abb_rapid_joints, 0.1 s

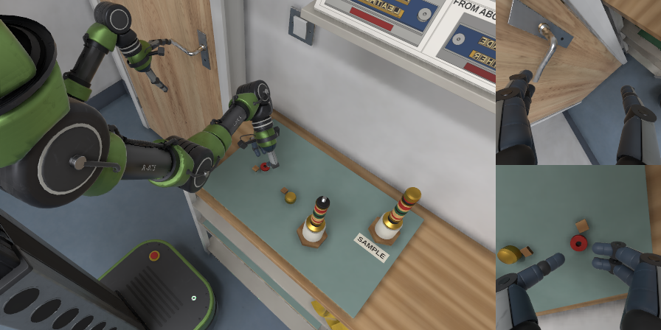R joints -16 27 54 -35 -106 -56, 568 -148 855, -2 -5 -100, 35 94 -5, 36, tips 0 -27 130, 12 26 131, -12 26 130. L joints 9 0 121 18 -116 28, 530 259 1037, 64 10 -76, -61 -53 -59, 126, tips 0 75 145, 12 -74 147, -12 -74 147. Torso joints 742. Base. Camera 80 -552 1775, 39 39 -83, 68 -73 -2
T_ROB_R: MoveAbsJ [-16.2,27.0,53.9,-34.8,-106.4,-55.8], vmax, fine, tool0;
T_ROB_R: g_MoveTo 35.8;
T_ROB_R: Set_thumb [0.0,-27.0,129.7];
T_ROB_R: Set_index [11.5,26.1,130.9];
T_ROB_R: Set_middle [-11.5,25.6,130.4];
T_ROB_L: MoveAbsJ [8.6,-0.3,120.7,17.9,-115.6,28.1], vmax, fine, tool0;
T_ROB_L: g_MoveTo 126.1;
T_ROB_L: Set_thumb [0.0,75.2,145.4];
T_ROB_L: Set_index [11.5,-74.1,146.5];
T_ROB_L: Set_middle [-11.5,-74.1,146.5];
Set_torso [741.8];
Set_base [0.0,0.0,0.0];

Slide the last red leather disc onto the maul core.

T_ROB_R: MoveAbsJ [-16.2,27.1,53.0,-34.7,-105.7,-55.4], vmax, fine, tool0;
T_ROB_R: g_MoveTo 35.3;
T_ROB_R: Set_thumb [0.0,-26.9,129.8];
T_ROB_R: Set_index [11.5,26.2,130.8];
T_ROB_R: Set_middle [-11.5,25.3,130.3];
Set_base [0.1,0.0,0.0];
